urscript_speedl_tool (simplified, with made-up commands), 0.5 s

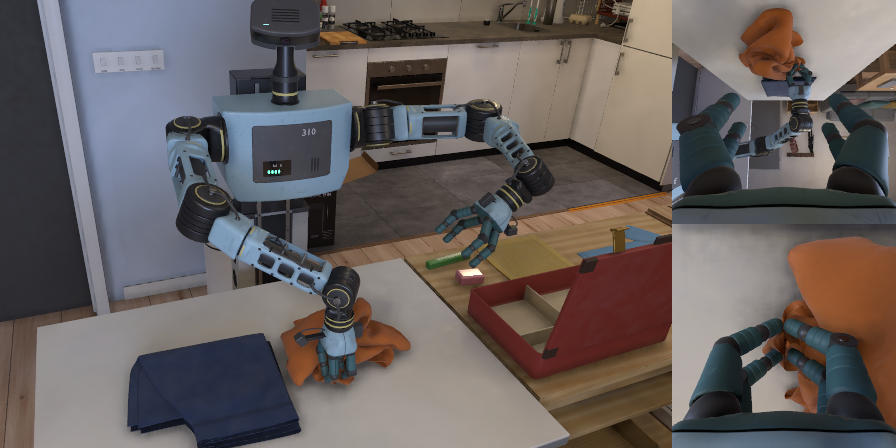R 34 873 966, -2 100 3, -36 -3 93, 0, tips 19 -8 128, 19 8 127, -19 9 127, -19 -7 127. L 291 641 1126, -71 65 -27, 36 0 -93, 92, tips 19 54 131, 19 -54 131, -19 -54 131, -19 54 131. Base. Camera 1677, 2 47 88, 100 -4 0

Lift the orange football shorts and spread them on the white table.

right: speedl(in_tool([-0.006, 0.003, -0.051, 0.11, 0.01, 0.00]), a=5)
right: rq_move(255)
right: set_thumb([0.000, 0.000, 0.000])
right: set_index([0.000, 0.000, 0.000])
right: set_middle([0.000, -0.002, 0.000])
right: set_ring([0.000, 0.000, 0.000])
left: speedl(in_tool([0.000, 0.000, 0.000, 0.00, 0.00, 0.00]), a=5)
left: rq_move(44)
left: set_thumb([0.000, 0.000, 0.000])
left: set_index([0.000, 0.000, 0.000])
left: set_middle([0.000, 0.000, 0.000])
left: set_ring([0.000, 0.000, 0.000])
set_base([0.000, 0.000, 0.000])
